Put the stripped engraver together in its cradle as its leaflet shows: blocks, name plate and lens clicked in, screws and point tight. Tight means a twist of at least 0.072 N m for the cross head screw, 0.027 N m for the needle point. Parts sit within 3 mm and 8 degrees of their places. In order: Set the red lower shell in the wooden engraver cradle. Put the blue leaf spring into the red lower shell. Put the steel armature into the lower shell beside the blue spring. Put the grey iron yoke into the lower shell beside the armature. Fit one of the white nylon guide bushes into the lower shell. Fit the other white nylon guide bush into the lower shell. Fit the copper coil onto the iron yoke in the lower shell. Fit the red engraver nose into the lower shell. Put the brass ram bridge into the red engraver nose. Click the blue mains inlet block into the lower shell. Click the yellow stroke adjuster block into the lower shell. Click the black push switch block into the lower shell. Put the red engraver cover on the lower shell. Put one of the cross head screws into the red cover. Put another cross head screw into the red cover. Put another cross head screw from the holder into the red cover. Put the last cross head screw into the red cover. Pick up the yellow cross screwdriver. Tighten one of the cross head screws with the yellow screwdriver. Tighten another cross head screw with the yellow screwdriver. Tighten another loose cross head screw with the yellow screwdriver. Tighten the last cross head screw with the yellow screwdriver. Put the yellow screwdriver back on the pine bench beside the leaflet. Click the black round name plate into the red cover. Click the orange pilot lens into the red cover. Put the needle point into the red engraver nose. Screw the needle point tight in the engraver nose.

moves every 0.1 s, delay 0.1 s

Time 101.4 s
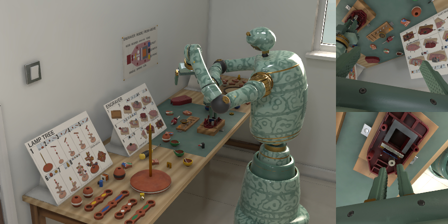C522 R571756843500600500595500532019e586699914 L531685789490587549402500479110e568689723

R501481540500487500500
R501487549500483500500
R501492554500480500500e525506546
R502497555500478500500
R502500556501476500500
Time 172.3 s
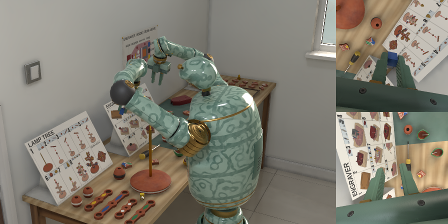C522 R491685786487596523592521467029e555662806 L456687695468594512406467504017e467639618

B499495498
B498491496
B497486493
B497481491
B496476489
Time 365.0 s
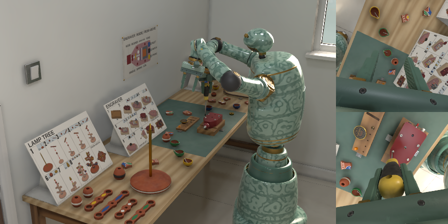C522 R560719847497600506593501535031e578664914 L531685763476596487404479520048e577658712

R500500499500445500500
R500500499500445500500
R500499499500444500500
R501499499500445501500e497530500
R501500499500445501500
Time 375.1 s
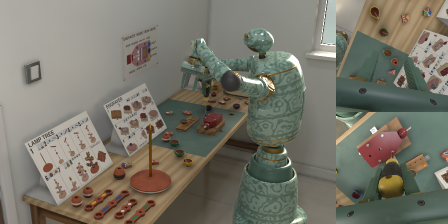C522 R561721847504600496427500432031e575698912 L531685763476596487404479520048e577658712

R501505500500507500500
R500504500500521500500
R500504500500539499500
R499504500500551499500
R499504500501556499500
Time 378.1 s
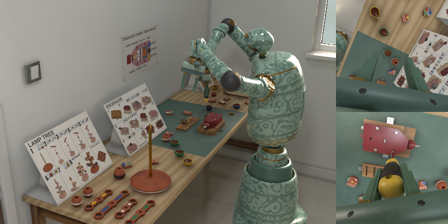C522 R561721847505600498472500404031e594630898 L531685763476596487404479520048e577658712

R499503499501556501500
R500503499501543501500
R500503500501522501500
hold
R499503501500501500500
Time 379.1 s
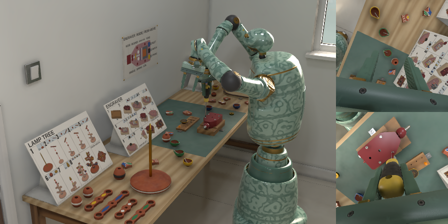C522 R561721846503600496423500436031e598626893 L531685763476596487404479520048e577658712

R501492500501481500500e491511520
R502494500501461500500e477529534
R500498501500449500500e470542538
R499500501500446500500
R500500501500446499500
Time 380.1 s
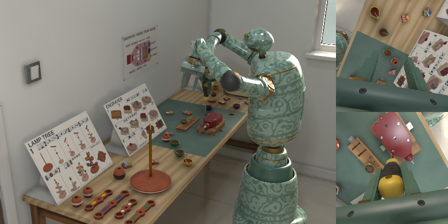C522 R561719847502600505577502437031e582652912 L531685763476596487404479520048e577658712

R500500500501445500500
R499500500501445500500
R500500500501445500500
R500500500501445500500
R500499499501445500500
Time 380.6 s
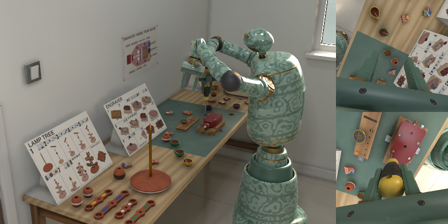C522 R561719847496600506597502525031e579662914 L531685763476596487404479520048e577658712

R500499499501444500500
R500500500501444500500
R500500500500445499500
R501500499500445499500
R501500499500445500500e497531499
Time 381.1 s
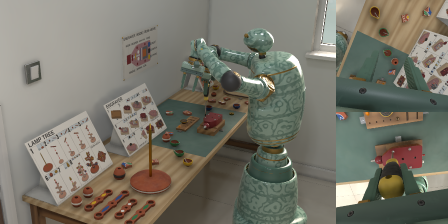C522 R560719847493600502526500596031e576676916 L531685763476596487404479520048e577658712

R501499499501445501500
R500500499501444501500
R501500499500444500500e501514500
R501500499500445499500e501504502
R501499500501445500500e501503501
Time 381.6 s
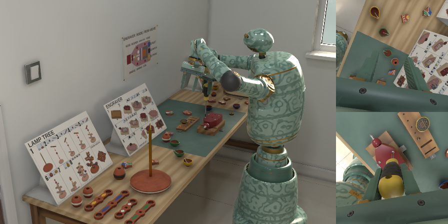C522 R560719847494600496429499571031e576689915 L531685763476596487404479520048e577658712

R501500500500445500500e500504500
R502499500500444500500e500502500
R502499500501444500500
R501499500501444500500
R501500500500445500500
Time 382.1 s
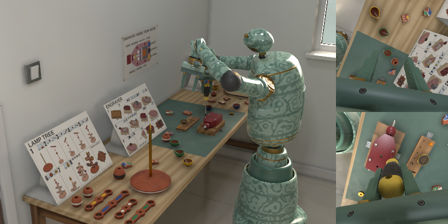C522 R561719847501600495407499464031e575693914 L531685763476596487404479520048e577658712

R501500501500457500500
R501500501500480500500
R501499500500495500500
hold
hold
R501500500
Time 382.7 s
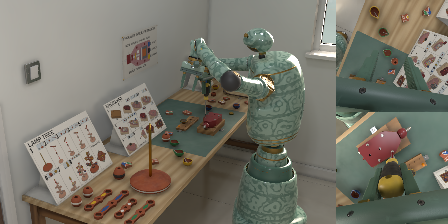C522 R561719847503600496428499431031e575696912 L531685763476596487404479520048e577658712

R501502500
R501504500
R501507499
R501507499500503500500
R501505500500507500500
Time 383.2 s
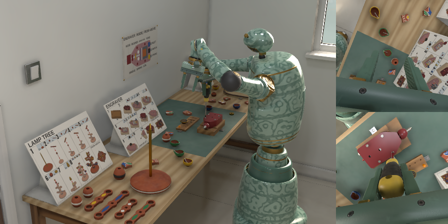C522 R561722847503600496427500432031e575698912 L531685763476596487404479520048e577658712

R500504500500520500500
R499503500500539499500
R499503500500552499500
R499503501500556500500
R500503501501556499500
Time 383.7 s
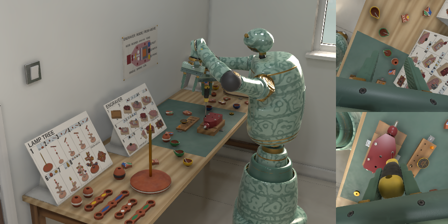C522 R561722847500600494401499488031e576693915 L531685763476596487404479520048e577658712

R499503501501556499500
R500504501501556499500
R500503501501556499500
R501503501501556498500
R501504501500556498500
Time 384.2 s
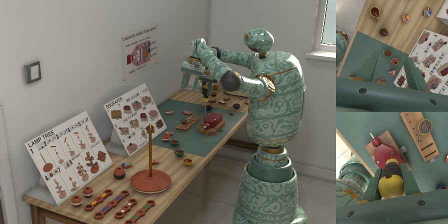C522 R560722847494600496448500585031e577677919 L531685763476596487404479520048e577658712

R502504501500556498500
R502504501500556498500
R502504500500556498500
R502504500500556498500
R502504500499556498500
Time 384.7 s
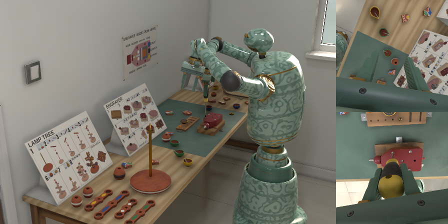C522 R560722848493600502538501593031e579664917 L531685763476596487404479520048e577658712

R502504500499556499500
R502503500499556499500
R502504499499557499500
R502504499499557499500
R502504499499557500500
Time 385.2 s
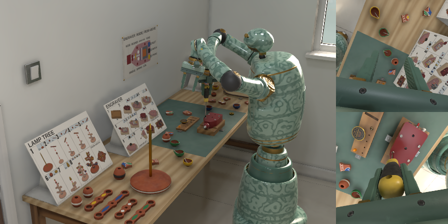C522 R561722848499600506599501514031e583650911 L531685763476596487404479520048e577658712

R501503499499556500500
R501504499499556500500
R501504499499556501500
R501503499499556501500
R500503499499556501500
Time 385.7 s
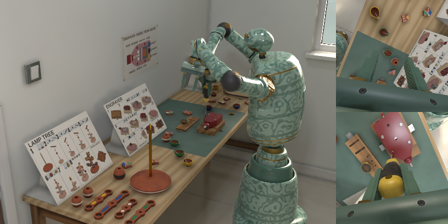C522 R561722847504600504562501421031e588639904 L531685763476596487404479520048e577658712

R500503499499556500500
R500503499500557501500
R500503499500557501500
R500503499500556501500
R500503499500556501500
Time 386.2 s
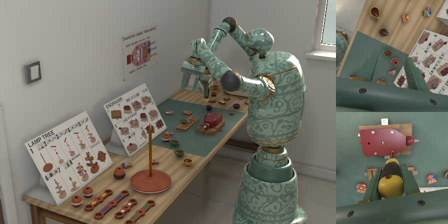C522 R561722846505600497453500412031e596628895 L531685763476596487404479520048e577658712

R500503499500544501500
R500503500500522500500
R500503500500506500500
hold
hold
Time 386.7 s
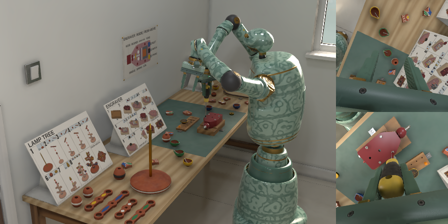C522 R561722846503600496422500437031e599625892 L531685763476596487404479520048e577658712

R501497500500496500500e497503507
R501492500500489500500e495506515
R501492500500471500500e483520529
R502497500501454500500e470539540
R500499501501447500500
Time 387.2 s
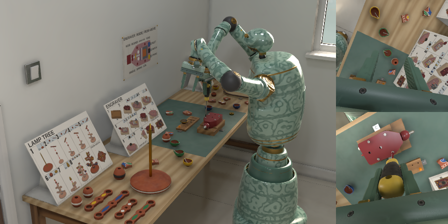C522 R562719846504600498455500411031e592634903 L531685763476596487404479520048e577658712

R498500501500445499500e480532519
R500499500500445499500
R501500501501445500500
R501500501501445500500
R500500500501444499500
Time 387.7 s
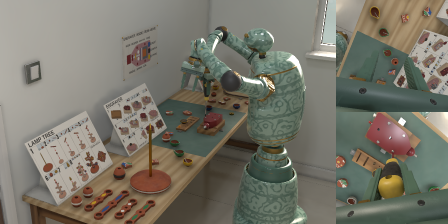C522 R561719847503600504554502416031e584648910 L531685763476596487404479520048e577658712

R500500500501445499500
R500500500501445500500
R500500501500445500500
R500499501500445499500
R500499500501445500500
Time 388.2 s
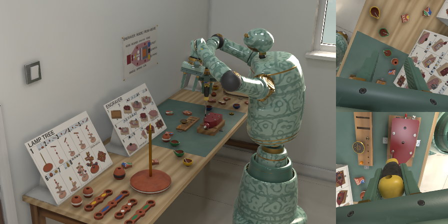C522 R561719847499600506600502495031e580658913 L531685763476596487404479520048e577658712

R500500499501445500500
R500500499501444500500
R500500500500444500500
R500500500500445500500
R500500499501445500500
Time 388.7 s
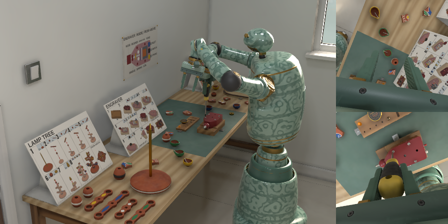C522 R560719847493600503545501589031e576675916 L531685763476596487404479520048e577658712

R501499499501445500500
R501499499501445500500e497531498
R501500499500445499500
R500500499500445499500e500518499
R500500499501445500500e501506501
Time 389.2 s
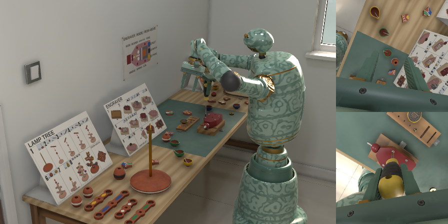C522 R560719847494600497446499584031e575688915 L531685763476596487404479520048e577658712

R502499500501444501500e501505501
R502499500500444500500e500504501
R501500500500444499500e500500501
R501500500500445500500
R502499500500445500500
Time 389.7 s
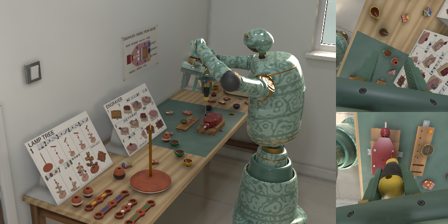C522 R561720847499600495400499505031e576690915 L531685763476596487404479520048e577658712

R502499500501444500500
R501499500501448500500
R501500500500468500500
R501500500500489500500
hold
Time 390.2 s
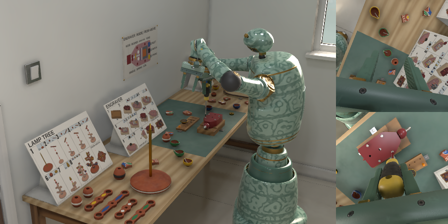C522 R561719847503600496427499431031e575696912 L531685763476596487404479520048e577658712

hold
hold
R501501501
R501503501
R501506501
R500507500500501500500
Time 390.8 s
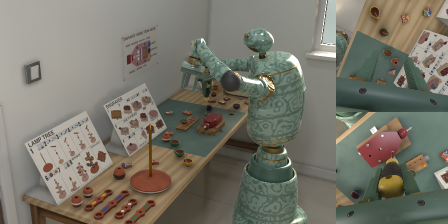C522 R561721847503600496427500431031e575697912 L531685763476596487404479520048e577658712

R500506500500509500500
R501505500501517500500
R501504500501520500500
R500504500501521499500
R500504501500521499500
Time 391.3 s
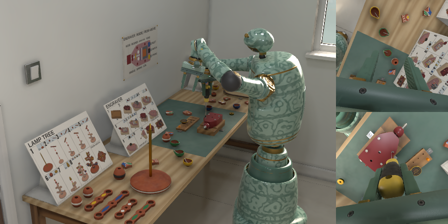C522 R561722847501600495411499454031e575696913 L531685763476596487404479520048e577658712

R500504501500521499500
R500503501501521499500
R500503500501521499500
R500503500501521499500
R500504501501521500500
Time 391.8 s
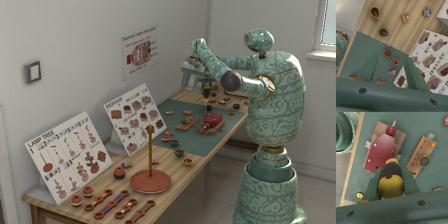C522 R561722847500600494400499491031e576692915 L531685763476596487404479520048e577658712

R500504501501521500500
R500503501501521499500
R500503501501522499500
R501504501501522500500
R501504501501521500500
